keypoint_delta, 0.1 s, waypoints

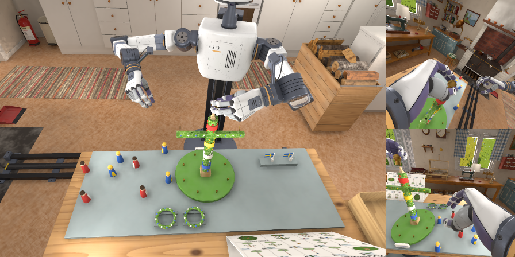R -152 577 692, 54 74 -40, -19 -35 -92, 36, tips 15 21 125, 23 72 126, 6 73 126, -10 40 66, -21 39 60. L 94 449 544, -72 49 49, 59 6 80, 18, tips 15 -30 124, 24 -61 125, 6 -66 125, -10 -43 56, -22 -42 51. Base. Camera 891, 3 72 69, 100 -4 0

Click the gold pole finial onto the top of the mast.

R499501498500498498502502506t500500500i500500500m500500500r500500500l500500500 L500503499490499488508501512t500490497i500502499m500508497r500500500l500500500 B500499500
